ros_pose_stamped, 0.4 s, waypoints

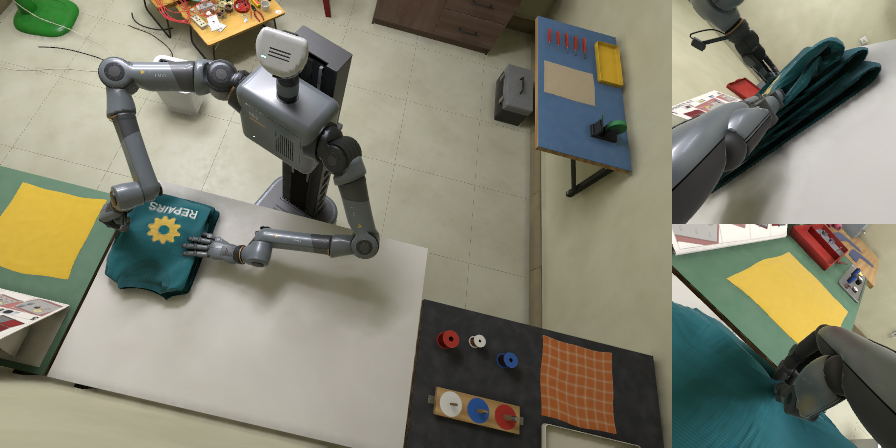R 585 -282 74, -6 13 -99, 50 -86 -14, 0, tips 17 44 119, 24 58 123, 6 58 122, -14 59 121. L 478 -11 -7, 20 -40 -89, -38 81 -45, 29, tips 58 -103 74, 33 -143 96, 6 -153 101, -22 -144 95. Base. Camera 674 445 1324, -38 -11 -92, -54 83 13
right_pose: {position: {x: 0.5849, y: -0.2819, z: 0.0736}, orientation: {x: -0.963, y: -0.259, z: 0.013, w: 0.069}}
right_gripper: {position: 0.0000}
right_thumb: {thumb_x: 0.0173, thumb_y: 0.0443, thumb_z: 0.1191}
right_index: {index_x: 0.0245, index_y: 0.0575, index_z: 0.1230}
right_middle: {middle_x: 0.0056, middle_y: 0.0582, middle_z: 0.1219}
right_ring: {ring_x: -0.0136, ring_y: 0.0588, ring_z: 0.1211}
left_pose: {position: {x: 0.4784, y: -0.0110, z: -0.0073}, orientation: {x: -0.212, y: 0.950, z: -0.222, w: 0.056}}
left_gripper: {position: 0.0285}
left_thumb: {thumb_x: 0.0578, thumb_y: -0.1031, thumb_z: 0.0740}
left_index: {index_x: 0.0333, index_y: -0.1429, index_z: 0.0961}
left_middle: {middle_x: 0.0056, middle_y: -0.1533, middle_z: 0.1009}
left_ring: {ring_x: -0.0219, ring_y: -0.1443, ring_z: 0.0950}
base: {forward: 0.0000, left: 0.0000, turn_left: 0.000}

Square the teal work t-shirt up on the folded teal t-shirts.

right_pose: {position: {x: 0.5861, y: -0.2825, z: 0.0730}, orientation: {x: -0.963, y: -0.259, z: 0.014, w: 0.069}}
right_gripper: {position: 0.0025}
right_thumb: {thumb_x: 0.0168, thumb_y: 0.0375, thumb_z: 0.1226}
right_index: {index_x: 0.0245, index_y: 0.0554, index_z: 0.1236}
right_middle: {middle_x: 0.0056, middle_y: 0.0583, middle_z: 0.1236}
right_ring: {ring_x: -0.0133, ring_y: 0.0532, ring_z: 0.1212}
left_pose: {position: {x: 0.4775, y: -0.0092, z: -0.0143}, orientation: {x: -0.213, y: 0.953, z: -0.208, w: 0.050}}
left_gripper: {position: 0.0135}
left_thumb: {thumb_x: 0.0579, thumb_y: -0.1030, thumb_z: 0.0740}
left_index: {index_x: 0.0323, index_y: -0.1399, index_z: 0.0992}
left_middle: {middle_x: 0.0056, middle_y: -0.1476, middle_z: 0.1067}
left_ring: {ring_x: -0.0209, ring_y: -0.1405, ring_z: 0.1001}
